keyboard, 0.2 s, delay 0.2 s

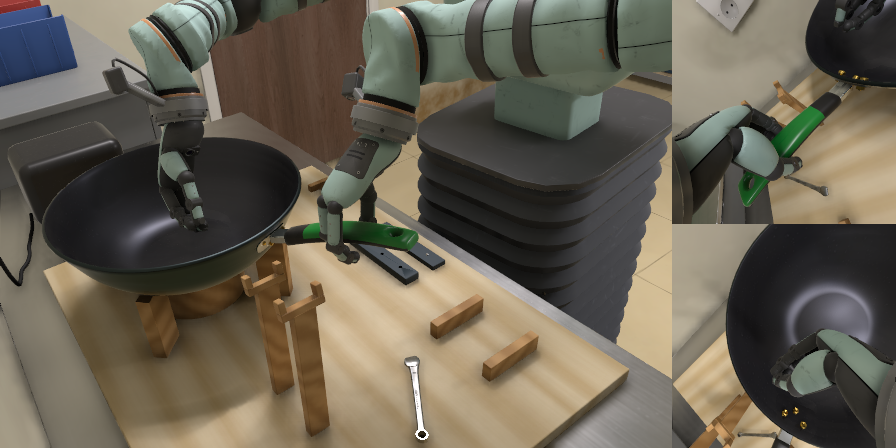R -185 359 563, 41 46 -78, -44 86 28, 0, tips 10 37 103, 18 44 104, 3 48 104. L -5 366 511, 9 100 4, 67 -9 74, 16, tips 13 -25 104, 18 -53 104, 4 -54 105. Base. Camera 1397, -4 56 83, 100 7 0

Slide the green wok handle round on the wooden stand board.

L> d11 w27 q6 x11 thumb 1 -12 -3 index -1 3 -1 middle 0 4 -2
